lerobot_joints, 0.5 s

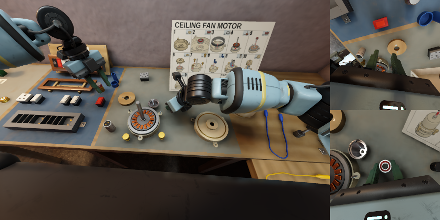R joints 112 28 -93 111 59 -63 -134, 514 -6 838, 36 35 -86, 69 -72 0, 33. L joints 127 54 -92 95 -71 90 -76, 516 277 935, -12 -22 -97, 88 -47 0, 36. Torso joints 361. Base. Camera 201 5 1250, 57 4 -82, 6 -100 0
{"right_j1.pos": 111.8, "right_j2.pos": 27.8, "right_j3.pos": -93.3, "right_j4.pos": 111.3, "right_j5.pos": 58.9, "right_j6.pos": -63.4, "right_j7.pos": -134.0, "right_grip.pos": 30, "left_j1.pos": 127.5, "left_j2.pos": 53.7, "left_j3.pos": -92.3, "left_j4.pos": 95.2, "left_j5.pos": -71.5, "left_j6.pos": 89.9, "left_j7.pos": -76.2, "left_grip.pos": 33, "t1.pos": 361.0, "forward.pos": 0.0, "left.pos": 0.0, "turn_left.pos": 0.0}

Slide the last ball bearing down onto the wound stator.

{"right_j1.pos": 114.4, "right_j2.pos": 28.1, "right_j3.pos": -91.4, "right_j4.pos": 112.3, "right_j5.pos": 62.4, "right_j6.pos": -65.5, "right_j7.pos": -134.5, "right_grip.pos": 0, "left_j1.pos": 127.4, "left_j2.pos": 53.8, "left_j3.pos": -92.2, "left_j4.pos": 95.2, "left_j5.pos": -71.5, "left_j6.pos": 89.9, "left_j7.pos": -76.2, "left_grip.pos": 33, "t1.pos": 360.9, "forward.pos": 0.0, "left.pos": 0.1, "turn_left.pos": 0.0}
